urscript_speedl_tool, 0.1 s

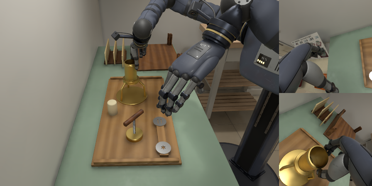R -23 432 841, 0 100 0, -16 0 99, 44, tips 15 16 124, 23 74 125, 6 74 125, -9 41 66, -21 39 59. L 97 281 376, 0 100 0, 86 0 51, 96, tips 15 12 123, 21 -106 124, 4 -106 125, -13 -107 122, -28 -104 102. Base. Camera 622, -1 58 81, 100 1 0

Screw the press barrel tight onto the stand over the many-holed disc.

speedl(in_tool([0.011, 0.001, 0.009, 0.00, 0.00, 0.00]), a=5) # right
rq_move(139) # right
set_thumb([0.001, 0.009, -0.001]) # right
set_index([0.000, 0.000, 0.000]) # right
set_middle([0.000, 0.000, 0.000]) # right
set_ring([0.000, 0.000, 0.000]) # right
set_little([0.000, 0.000, 0.000]) # right
speedl(in_tool([0.000, 0.000, 0.000, 0.00, 0.00, 0.00]), a=5) # left
rq_move(0) # left
set_thumb([0.000, 0.000, 0.000]) # left
set_index([0.000, 0.000, 0.000]) # left
set_middle([0.000, 0.000, 0.000]) # left
set_ring([0.000, 0.000, 0.000]) # left
set_little([0.000, 0.000, 0.000]) # left
set_base([0.000, 0.000, 0.00])
